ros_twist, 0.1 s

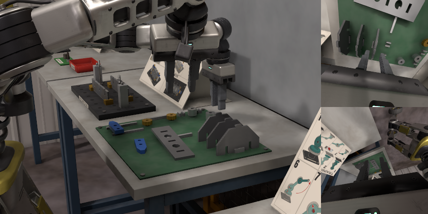R 399 -278 1128, -4 40 -92, -100 -8 1, 30. L 557 195 930, 0 0 -100, -30 95 0, 30. Base. Camera 294 -1198 1395, 7 95 -32, 100 -8 -4

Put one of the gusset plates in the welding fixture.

right_twist: {linear: {x: 0.000, y: 0.000, z: 0.000}, angular: {x: 0.00, y: 0.00, z: 0.00}}
right_gripper: {position: 0.030}
left_twist: {linear: {x: -0.003, y: -0.004, z: -0.122}, angular: {x: 0.00, y: 0.00, z: 0.00}}
left_gripper: {position: 0.030}
cmd_vel: {linear: {x: 0.000, y: 0.000}, angular: {z: 0.00}}
